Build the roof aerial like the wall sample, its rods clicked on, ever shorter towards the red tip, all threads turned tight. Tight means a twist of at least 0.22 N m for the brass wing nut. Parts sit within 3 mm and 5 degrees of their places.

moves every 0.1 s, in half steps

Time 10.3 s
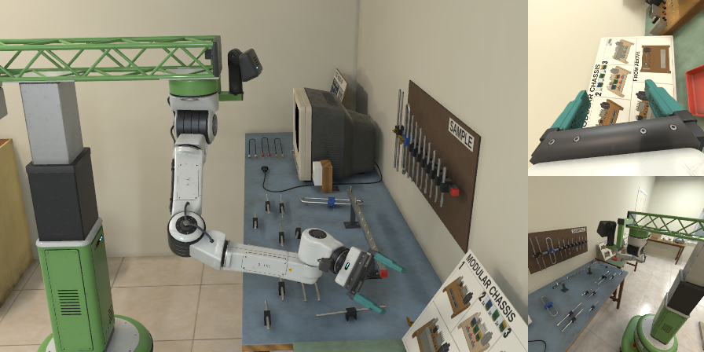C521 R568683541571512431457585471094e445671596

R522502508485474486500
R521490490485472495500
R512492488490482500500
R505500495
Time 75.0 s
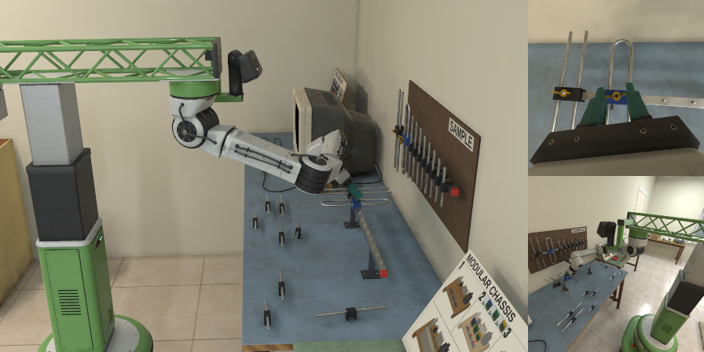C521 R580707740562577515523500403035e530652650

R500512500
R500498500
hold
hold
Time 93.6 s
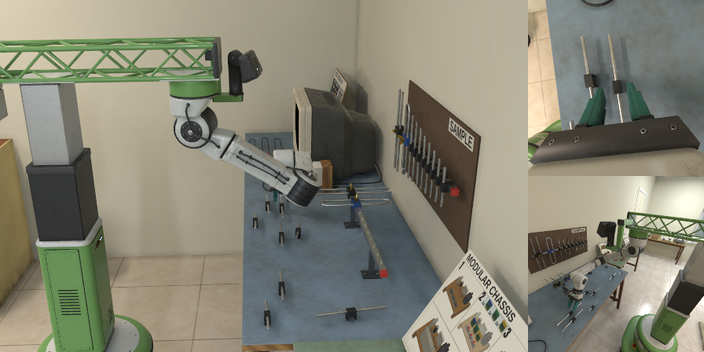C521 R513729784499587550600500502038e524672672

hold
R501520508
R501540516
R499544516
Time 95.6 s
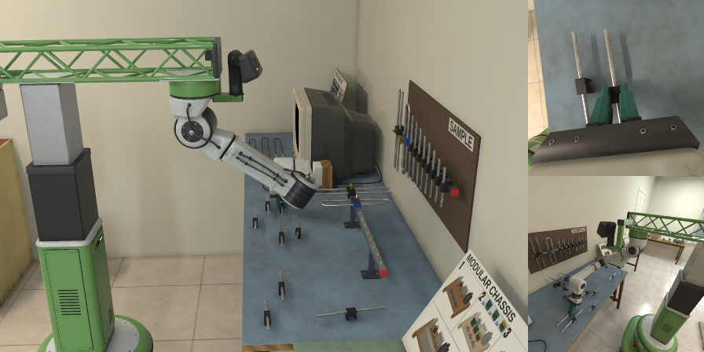C521 R513736787499587550600500502017e522675676

R502424500500516500500e514482498
R506412497500528500500
R514406489500536500500
R525412479500536500500
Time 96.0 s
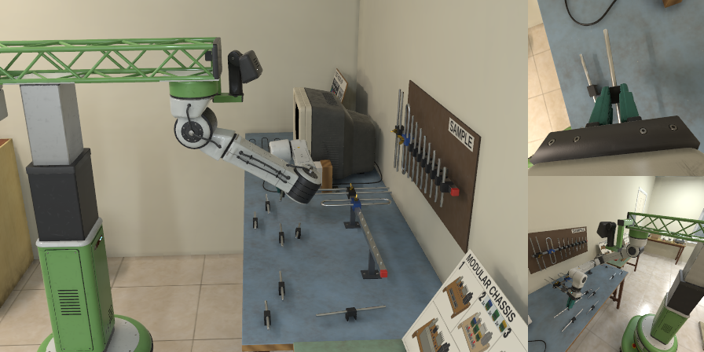C521 R515718786508587549599500484017e526670675

R539424465500536500500
R551436453500538500500
R561454443500538500500
R566470436498536498500
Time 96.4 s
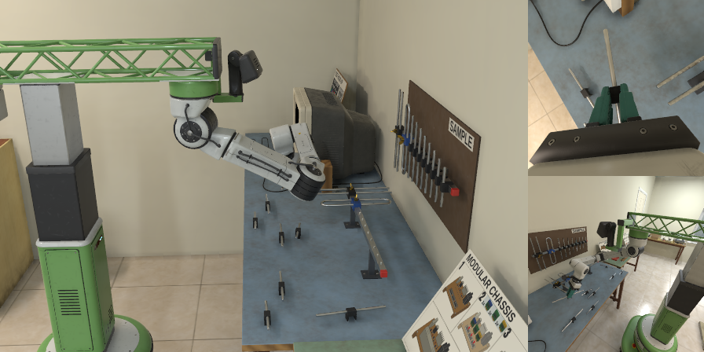C521 R523706778519586547592500461017e528666669

R569480431498536500500
R569486431500538500500
R571488431500538500500
R571488429500536500500
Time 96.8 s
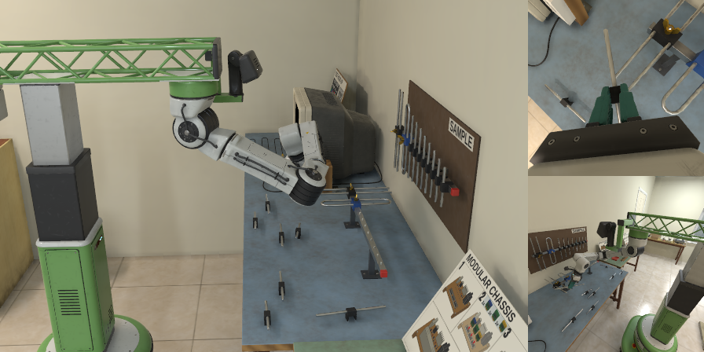C521 R540701761532587538576500435017e527665657

R571488429500536500500
R569490429498536498500
R569490429498538498500
R569488429500538500500
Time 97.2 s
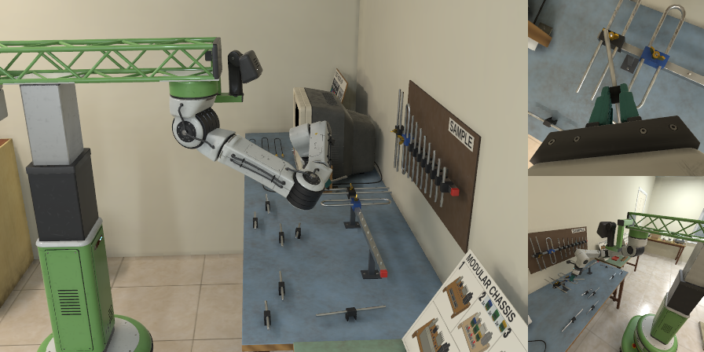C521 R554699746541587528556500417017e525663648

R568488427500536500500
R568490427500536500500
R568492427500538500500e490500477
R567498429500538500500
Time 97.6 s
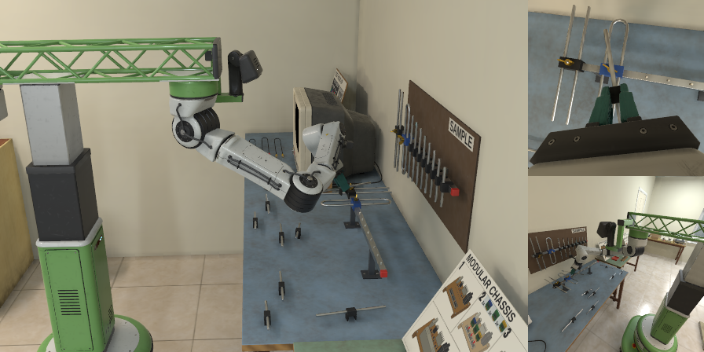C521 R567697732547587518535501406017e523663641

R563514432498536498500
R555528442498534498500
R532540464500530500500
R511544484500522500500
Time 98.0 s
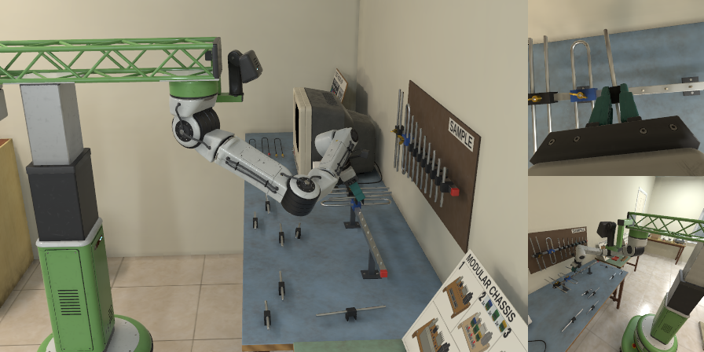C521 R580702718550587504507500400017e521664640

R500530498500512498500
hold
R498498500500500500500
hold
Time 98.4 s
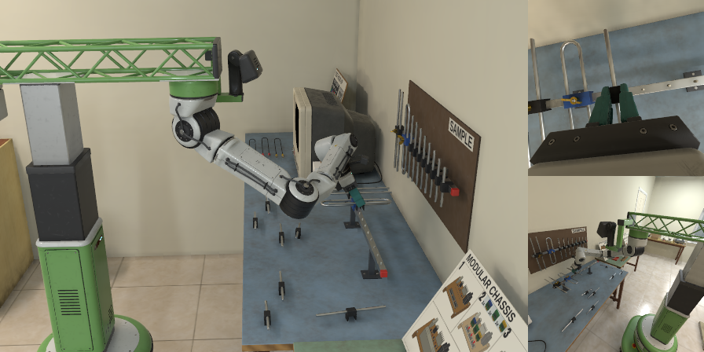C521 R580706718550586501502500400017e520667641

hold
R502512498500500502500
R501524496
R500524498500500502500
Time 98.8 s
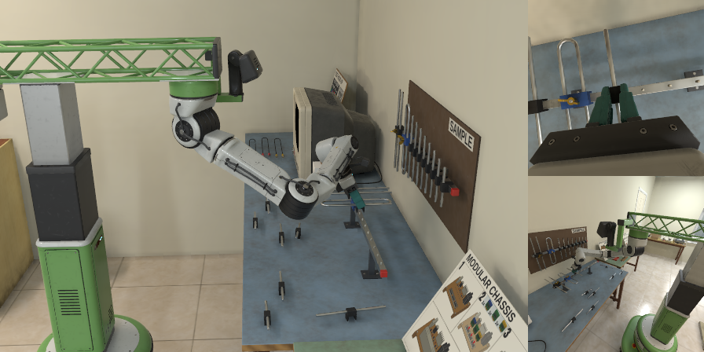C521 R580708718549587501502500400017e520667640

R498518500
R498514500
R500514500
R498514500
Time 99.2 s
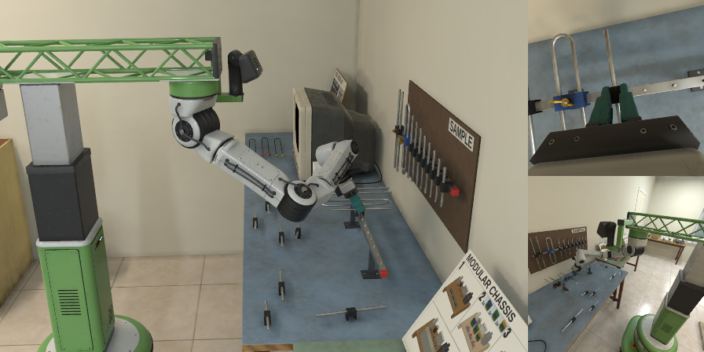C521 R580712718549587501502500400017e519669641

R500514500
R502516500
R502520500
R504522499
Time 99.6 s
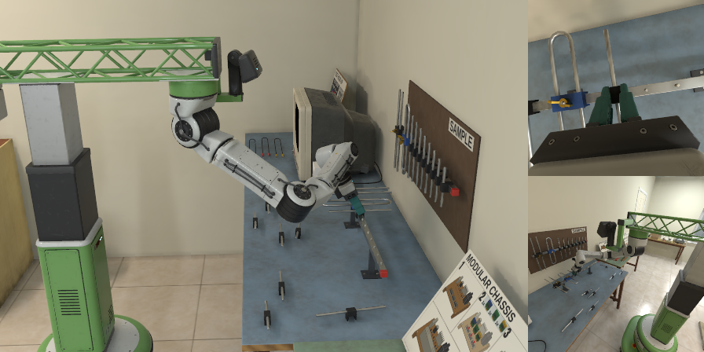C521 R580714718549587501502501400017e518670641

hold
hold
R500506500
R500496500
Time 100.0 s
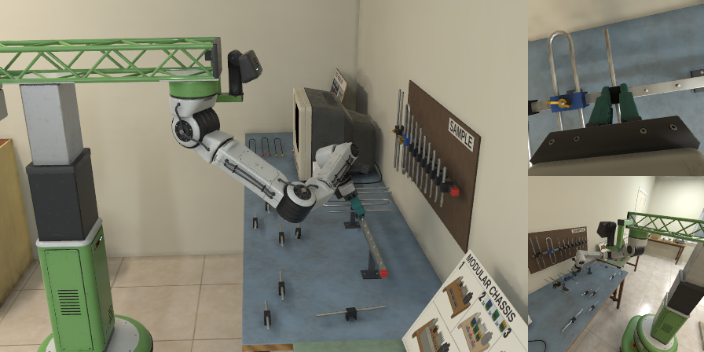C521 R580714718549587501502500400017e518670641

R500494500
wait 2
R500496500500500500515
hold
R500498500
